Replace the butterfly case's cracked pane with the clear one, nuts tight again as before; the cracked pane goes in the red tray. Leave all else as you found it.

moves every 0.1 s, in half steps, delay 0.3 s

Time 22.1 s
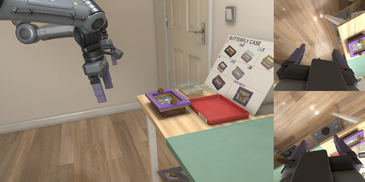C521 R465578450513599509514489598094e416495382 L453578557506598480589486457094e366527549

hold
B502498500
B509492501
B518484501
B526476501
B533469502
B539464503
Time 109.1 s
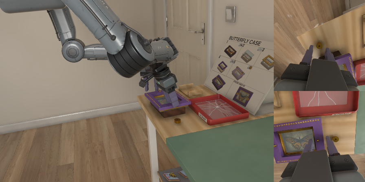C521 R528607485528596508534498406045e492533402 L509611541500600500594500465042e424547521

R506500456488466508500
R506500456490466508500
R506500456492466511500
R508502457492466511500e530474479
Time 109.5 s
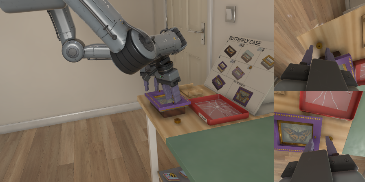C521 R529602481519598506556494418042e494532404 L509611541501600500594500465042e424547521

R506510467492464511500e542464483
R502522476494464511500e538464491
R498532487494466511500e524478504
R497536495494468509500
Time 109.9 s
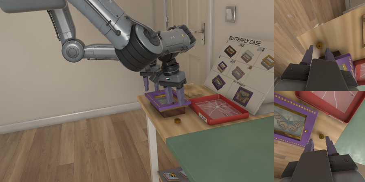C521 R530602472511599503576494436042e499528399 L509611541501600500594500465042e424547521

R498532502497476508500
R500522500499484506500
hold
R498502500500498500500
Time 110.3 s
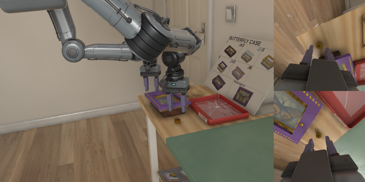C521 R530608468503600501591498458042e504523400 L509611541501600500594499465042e424547521

hold
hold
R500524498 L500522500
R500546500 L500546500500498502500
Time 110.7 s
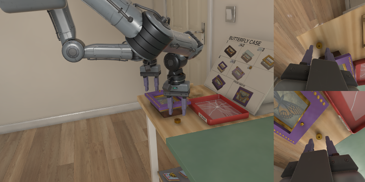C521 R530611468500600500594500465042e504523401 L509611541501600500594500465042e424547521

R498546500 L498546498
R500532500 L500532500
R502518500 L500516502
L500506500
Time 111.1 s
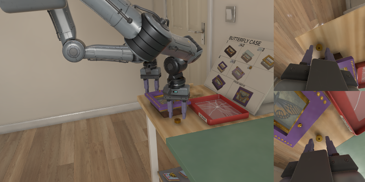C521 R530616468500600500594500465042e503524402 L509616541500600500594500466042e426547519

hold
R500500500500500500460 L500500500500500500460
R500500500500500500460 L500498500500500500460
R500500500500500500460 L500500500500500500460
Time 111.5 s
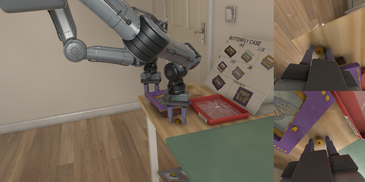C521 R530621468500600500594500465042e502525403 L509621541500600500594500466042e427547517

L500500500
R500500500500500500472 L500500500500500500469
hold
hold
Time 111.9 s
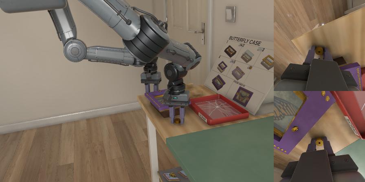C521 R530621468500600500594500465025e502525403 L509621541500600500594500466026e427547517

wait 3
R500474500 L500474500
R500446500 L500444500
R502420500e521480485 L502420500
R501408506e536462492 L503408496
R499412528e547446519 L515412474
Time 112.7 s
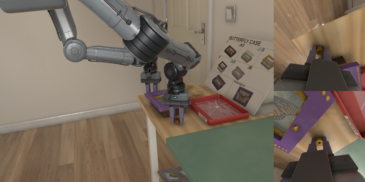C521 R529621468500600500594500465024e503525403 L509620541500600500594500466025e426547518

R497426552e549440547 L527428452
R497454573e540442572 L536456435
R496484579e528448582 L539484432
R496506556e515462566 L528506446
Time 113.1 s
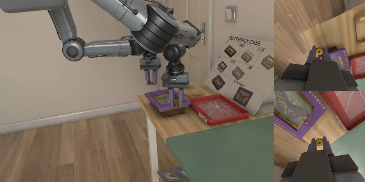C521 R529601471501600501594500465024e510517402 L510600539500600500594500466025e424547529

R499514530e506478536 L515516470
R498512512e501492514 L504512489
L501504496
hold
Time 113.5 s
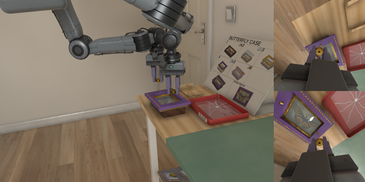C521 R529595485500600500594500465024e516506417 L517595526499600500594501466025e431546529

hold
R500520498 L500520502
R498538500 L500538502
R496536499 L498536500
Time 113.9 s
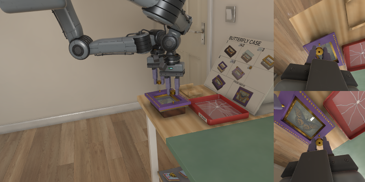C521 R529597487500600500594500465024e516505419 L518597524500600500594500466025e432546528

R500524500 L500524500
R502516500 L502516502
R500512500 L500512500
R498510500 L500510500
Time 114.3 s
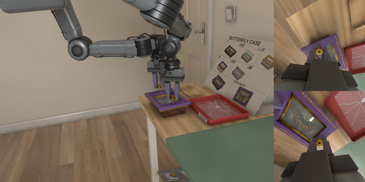C521 R528603487500600500594500465024e515508420 L517603524499600500594501466025e432546524

R500510500 L500510500
R500506500
hold
hold
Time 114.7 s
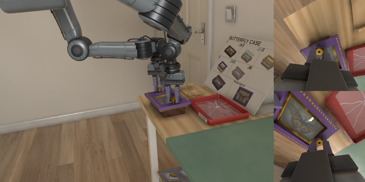C521 R528606487500600500594500465024e514509420 L518606524500600500594500466025e432546522

R500502500500522500500 L500502500500524500500
R500502500500548500500 L500502500500550500500
R500502500500574500500 L500502500500574500500
R500502500500592500500 L500502500500592500500
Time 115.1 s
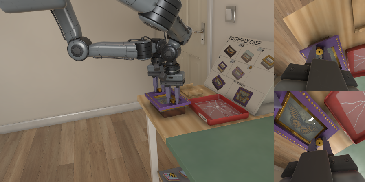C521 R528607487500600500593500463024e513509421 L518606524500600500593500464025e432546521

R500502500502598500500 L500502500500598500500
R500502500502600500500e487520496 L500502500500600500500
R500502500500600500500 L500502500500600500500
R500502500500600500500 L500502500500600500500
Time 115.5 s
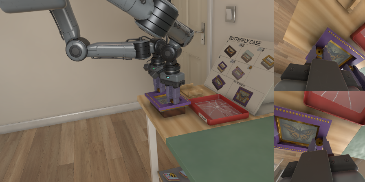C521 R528607487500600500565500424024e511513420 L518607524500600500565500424025e429547522

R500502500502602500500 L500502500500602500500
R500502502502598500500 L500502500500598500500
R499500504502580500500e455544504 L500502500500580500500
R499500504502562500500e430562508 L500502500500562500500
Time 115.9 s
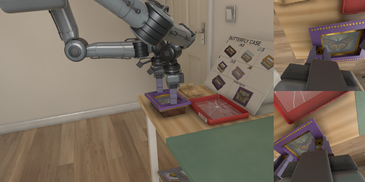C521 R529607487500600500486500401024e507518419 L518607524500600500485500401025e428547522

R498500502502554500500e421562510 L500502500500554500500
R500500502502560500500 L500502500498560500500
R500500502502578500500 L500502500498578500500
R500502500500592500500 L500502500500592500500
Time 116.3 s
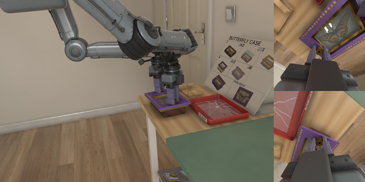C521 R529607487500600500435500424024e498527420 L518607524500600501435500424025e427547522

R498502500500598500500 L500502500500598500500
R498502500500602500500 L500502500500600500500
R498502500500602500500 L500502500500600500500
R498502500500600500500 L500502500500598500500
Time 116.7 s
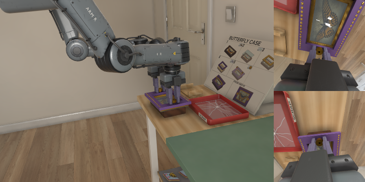C521 R529607487500600500403500474024e480538423 L518607524500600500403500475025e429547522

R498502498502600500500 L500502500500598500500
R498502498500588500512 L500502500500588500511
R496502497500550500500 L500502500500550500500
R496502499500516500500
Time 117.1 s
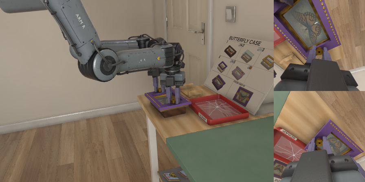C521 R529607487500600500412500548024e467543423 L518607524500600500412500548025e432546523

L500502500500502500500
R498502500
L500500502
hold
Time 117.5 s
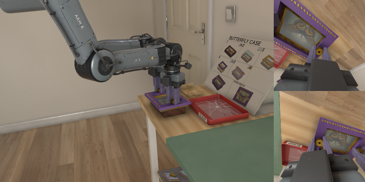C521 R528607487500600500432500573032e464543424 L518607524500600500432500573032e434545524

hold
R500500500500456500500 L500500500500456500500
R502500500500412500500e500500502 L500500500500412500500
R500500498500398500500 L498500498500396500500
R498500502500396500500 L500498500500396500500
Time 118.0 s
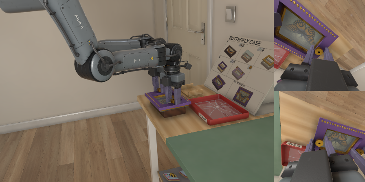C521 R528607487500600500432500573036e464543424 L518607524500600500432500574036e434545525

R500500498500396500500 L502498500500398500500
R502498500500396500500 L502500498500398500500
R502498500500396500500 L500500500500396500500
R500500500500398500500 L498500500500396500500
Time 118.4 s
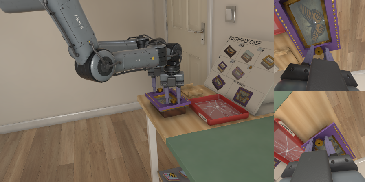C521 R528607487500600500402500520036e465543423 L518607525500600500402500519036e430546523

R500500500500398500500 L500500500500396500500
R500500500500396500500 L502500500500398500500
R502500500500398500500 L502500500500398500500
R500500500500398502500 L500500500500396500500
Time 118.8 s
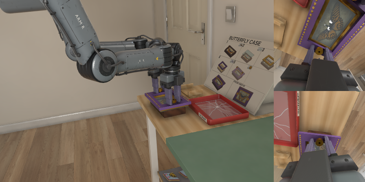C521 R529607487500600500423500436036e466543422 L518607524500600500423500436036e428547522

R500500500500396502500e532488506 L500500500502396500500
R502500500500398500500 L500500500502398500500
R502500498500398500500 L502500500500398500500
R498500500500396502500 L500500500500396500500
